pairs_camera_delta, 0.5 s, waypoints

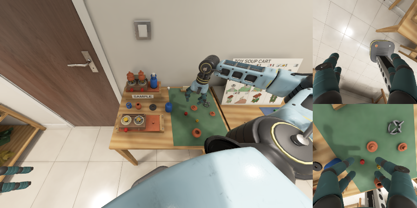R 222 -29 619, -2 63 78, 93 30 -22, 45, tips 19 -31 131, 19 31 131, -19 31 131, -19 -31 131. L -404 217 255, 0 61 79, 88 -38 29, 112, tips 19 66 131, 19 -66 131, -19 -66 131, -19 66 131. Base. Head -28 53. Camera 593, 0 -61 -80

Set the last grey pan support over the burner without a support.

R: position x=+121 y=-7 z=+62 rotation rx=+1.6 ry=+2.0 rz=+1.0 grip=+1 thumb thumb_x=+0 thumb_y=+0 thumb_z=+0 index index_x=+0 index_y=+1 index_z=+0 middle middle_x=+0 middle_y=+0 middle_z=+0 ring ring_x=+0 ring_y=+0 ring_z=+0 | L: position x=+0 y=+0 z=+0 rotation rx=+0.0 ry=-0.1 rz=+0.0 | base forward=+0 left=+0 turn_left=+0.0
